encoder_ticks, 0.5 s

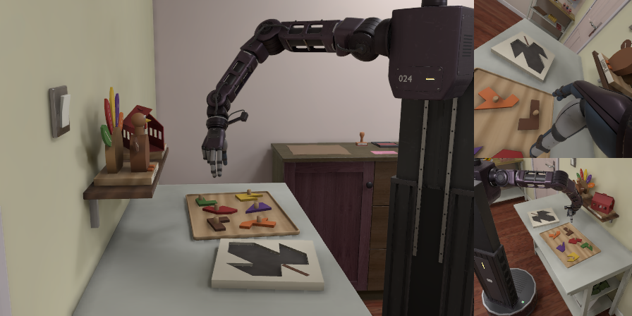R joints -30 98 -22 83 -18 31 92, 323 -486 169, -14 1 -99, 87 49 -11, 81, tips 13 -11 103, 20 89 104, 5 90 105, -8 33 56, -18 33 50. Torso joints 827. Base. Camera 1326 472 489, -73 -65 -21, -67 75 0
1706,3159,1795,2989,1842,2395,3100,81,13,-11,103,20,89,104,5,90,105,-8,33,56,-18,33,50,827,0,0,2048

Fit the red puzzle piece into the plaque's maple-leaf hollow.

1730,3173,1753,2979,1873,2382,3184,81,13,-10,103,20,89,104,5,90,105,-9,33,56,-18,32,51,825,0,0,2048
